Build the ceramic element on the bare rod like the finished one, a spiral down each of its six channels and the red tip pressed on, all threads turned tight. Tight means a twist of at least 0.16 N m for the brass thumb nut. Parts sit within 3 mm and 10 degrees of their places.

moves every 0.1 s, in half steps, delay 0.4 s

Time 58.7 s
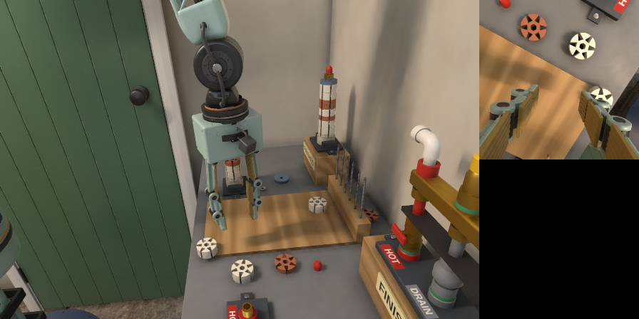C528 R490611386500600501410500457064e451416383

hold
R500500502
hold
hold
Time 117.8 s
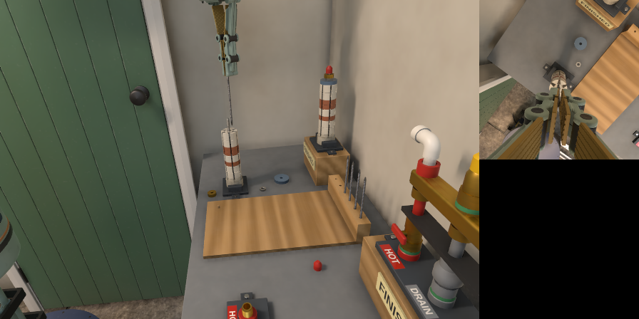C528 R490542462500600500554500416004e409379426

R500558500
R500566500
R500564500
R500564500
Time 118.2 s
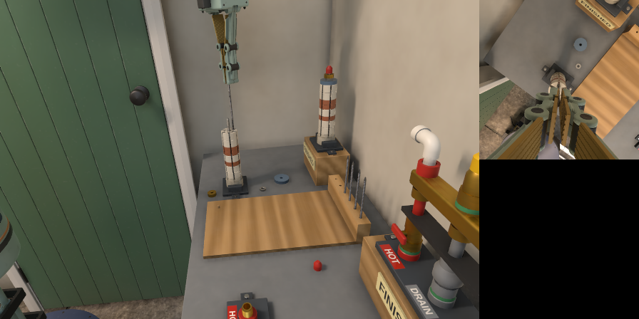C528 R490549462501600500554500416004e412382428

R500564500
R500566500
R500564500
R500552500
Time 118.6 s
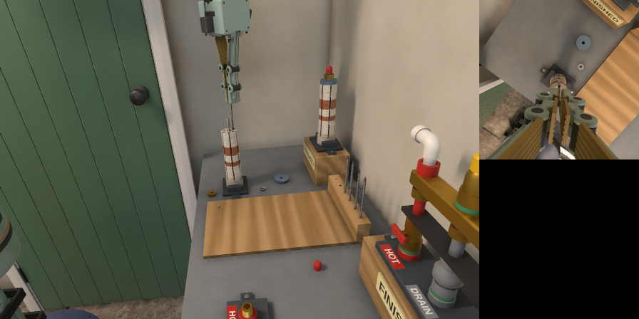C528 R490564462501600500554500416004e419389431

R498536500
R498518500
R500504500500500500510
R500498500
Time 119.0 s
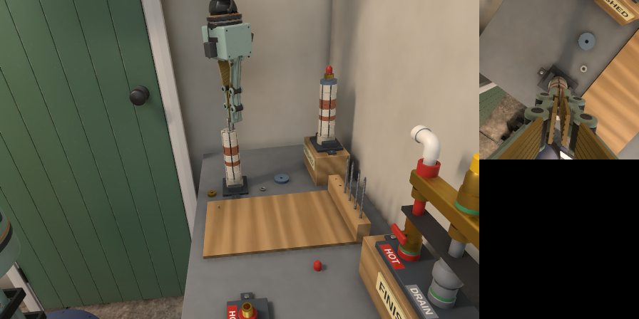C528 R490577462501600500554500416004e426397434

hold
hold
hold
hold
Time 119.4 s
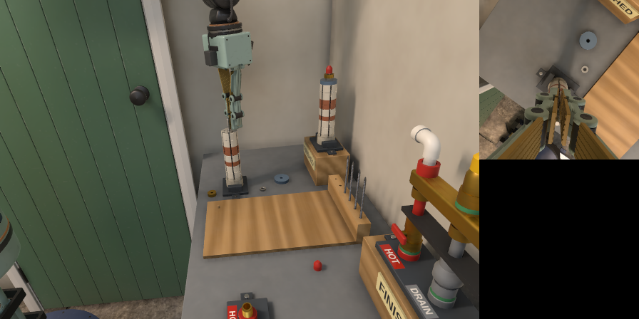C528 R490580462501600500554500416005e427398434

hold
hold
hold
R507482496500502500500
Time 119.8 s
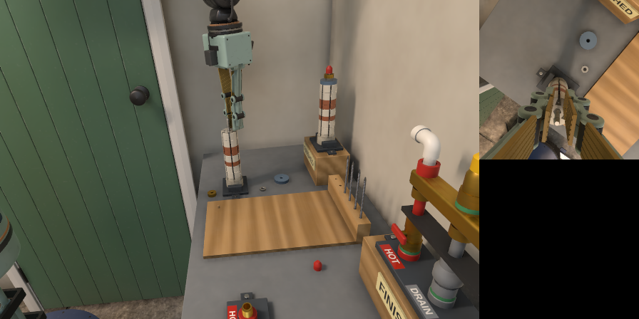C528 R490580462501600500554500416016e427398434

R517468490500508500510
R542476473500520500500
R569498458500530500500
R589510448500536500500
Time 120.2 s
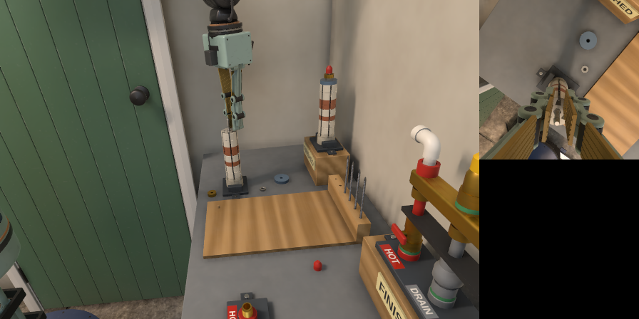C528 R490578462501600500554500416016e427398434

R593510443500540500500
R593510441500542500500
R595510442499542498500
R595508444499542496500
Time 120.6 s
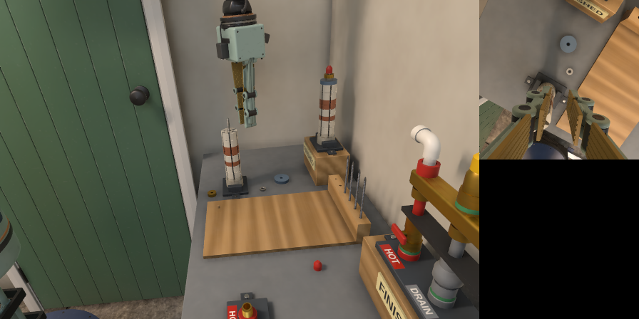C528 R504576453500600500535500406026e432401428

R593510443499542496500
R595512442499540496500
R595510442499540496500
R595510442499542498500
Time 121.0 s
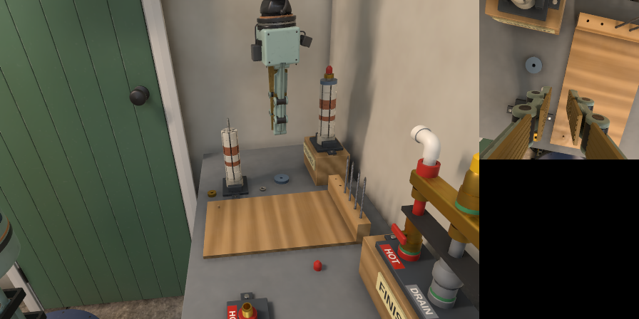C528 R524578441499600500504500400026e443411419

R590510445499540496500
R575510455499532496500
R553506468499524496500
R531504483497514495500
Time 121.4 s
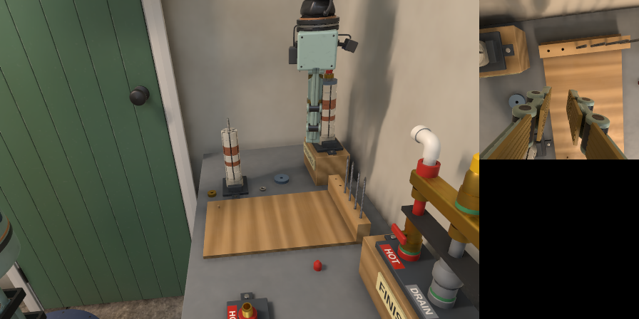C528 R548580426498600500468500405026e454424411

hold
hold
hold
R500516498500498498490
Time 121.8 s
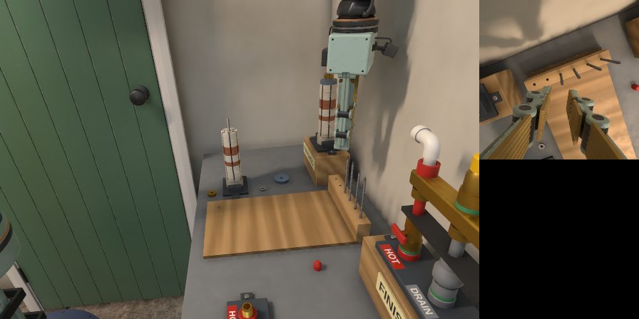C528 R558581420498600500454500411026e460433406

R499530498
R499538498
R498534500
R500528500
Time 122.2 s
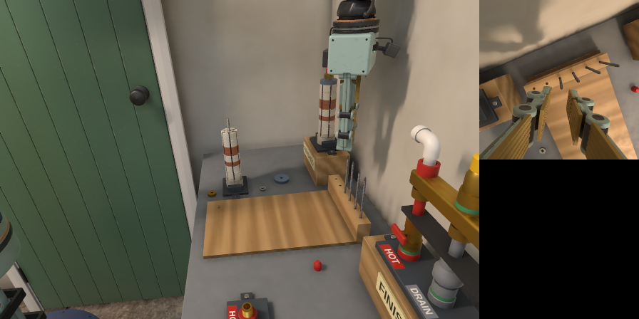C528 R558583420500600500455500411026e460433406

R500522500
hold
R500502500
hold
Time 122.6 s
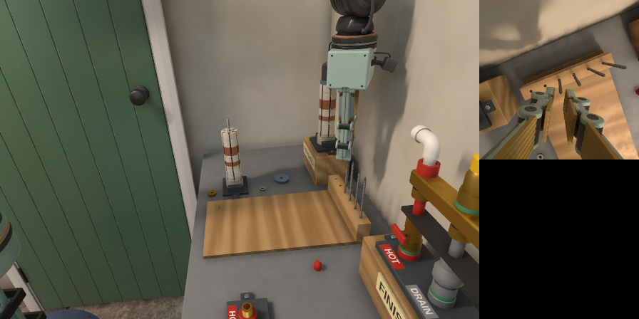C528 R557590420500600500455500411016e462437406

R500500500500500500484
hold
R500500500
hold
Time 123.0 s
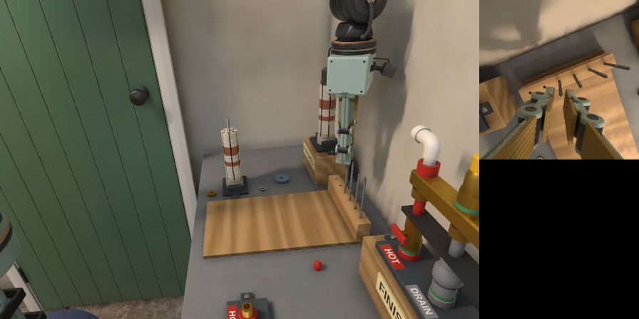C528 R558591420500600500455500411016e462438407

hold
hold
hold
hold
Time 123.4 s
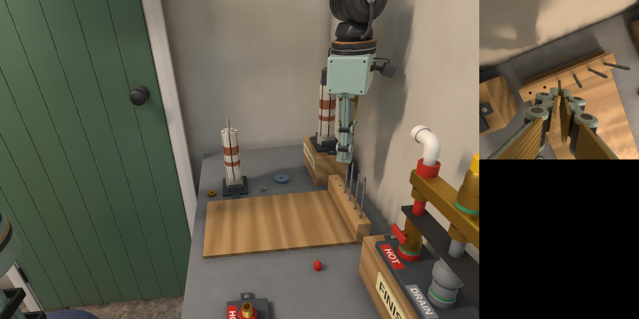C528 R557591420500600500455500411004e462438407

R500472500
R500444500
R496424501
R490426506
R466436518
R443446531
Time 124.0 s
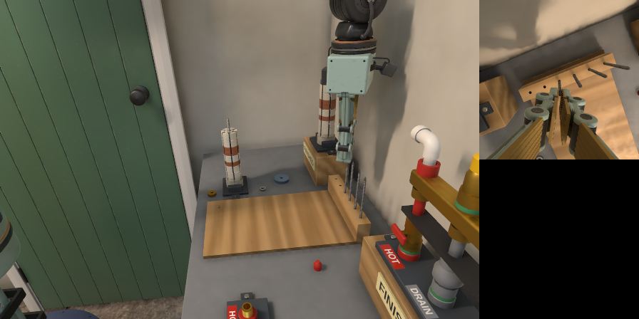C528 R557587420500600500455500411004e460434406

R426450541
R419446543
R416444545
R417446543
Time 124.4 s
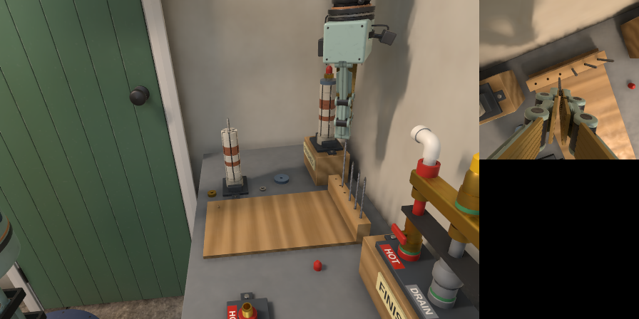C528 R552572422501600500455501411004e452420408

R417444543
R416444545
R418446545
R418446545
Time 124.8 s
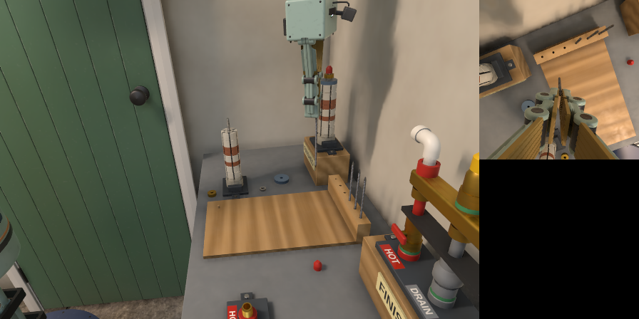C528 R535560432503600500455501411004e438403413

R417446543
R417444543
R416444545
R416446545
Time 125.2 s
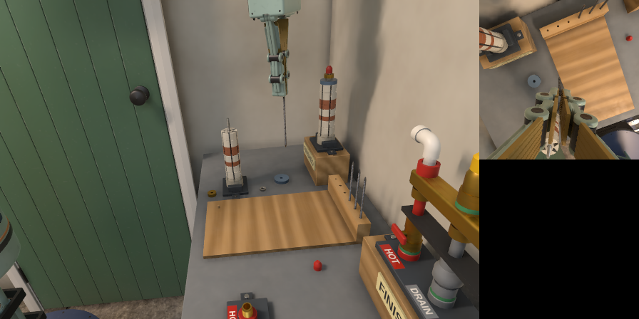C528 R516548442502600500455501411004e423389417

R416452545
R419464543
R433498535
R452534527
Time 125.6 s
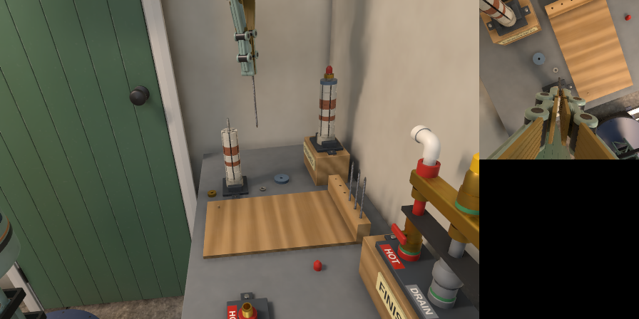C528 R495535453502600500455501411004e407377420

R478556515
R490554506
R500532500
hold
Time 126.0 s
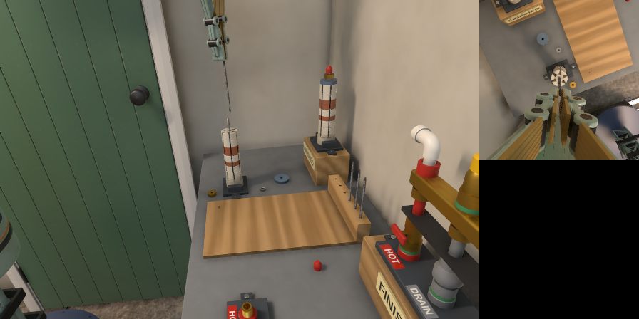C528 R482532460502600500455500411004e398372424

hold
hold
R498510501
R498518501498500500500
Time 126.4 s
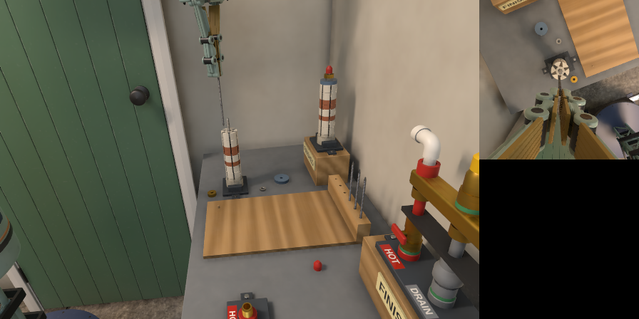C528 R480541461500600500455500411004e402375426

R500524502
R500524500
R500530500500500498500
R500538500
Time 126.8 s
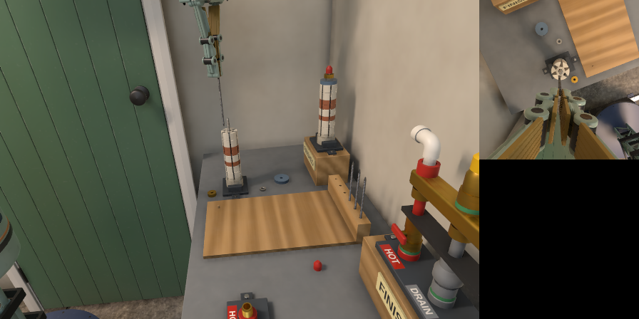C528 R479543461500600500455500411004e403375426

R500548500
R500556500
R500558500
R500558500
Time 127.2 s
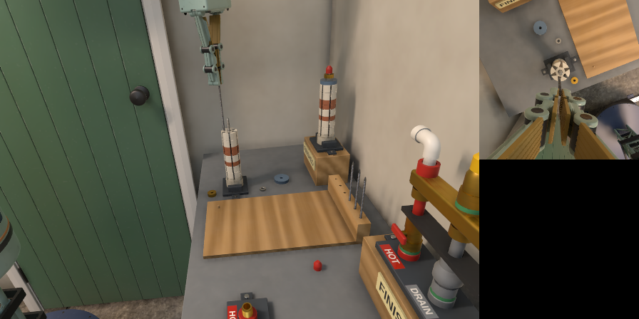C528 R479550462501600499455500411004e406378428

R500558498
R500558500
R500558500
R500556500
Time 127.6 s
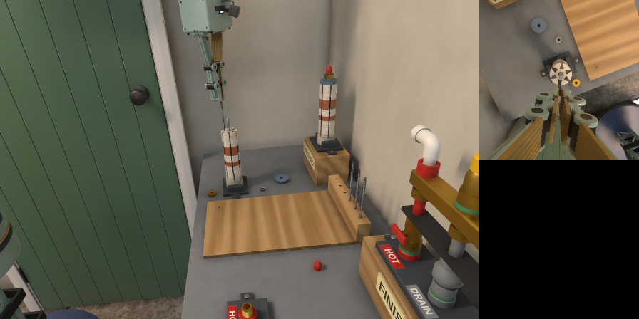C528 R479563462500600499455499411004e413385431

R500544500
R500530500
R498514500
R500504500500500500510
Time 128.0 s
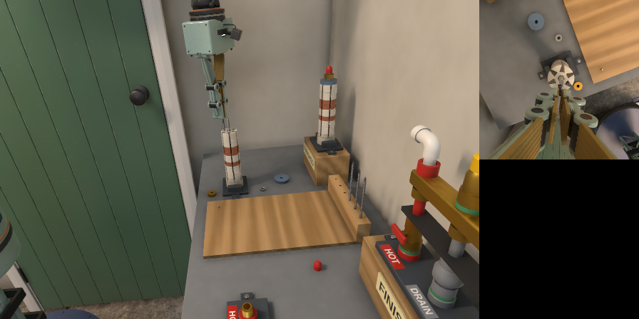C528 R479574461500600499455500411004e421392435

hold
hold
hold
hold
